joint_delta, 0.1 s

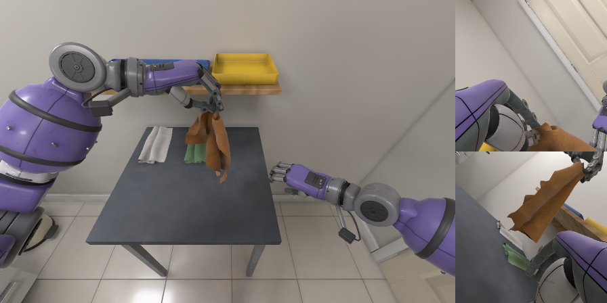R joints 44 68 -47 118 75 -10 -36, 468 -159 123, 50 26 -83, 39 79 48, 40, tips 15 19 124, 21 74 125, 4 75 125, -13 75 122. L joints 73 36 -26 109 95 -63 -25, 502 32 361, 17 -57 -80, -24 77 -60, 0, tips 17 -48 121, 23 -60 126, 4 -53 124, -13 -51 122. Torso joints 435. Base. Head 0 45. Camera 166 0 561, 71 0 -70, 0 -100 0

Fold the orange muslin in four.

R358446652557201441723499t501500500i500500500m500500500r500500500 L512502500508482507530500t501483491i497519493m500504498r500500500 B500500500
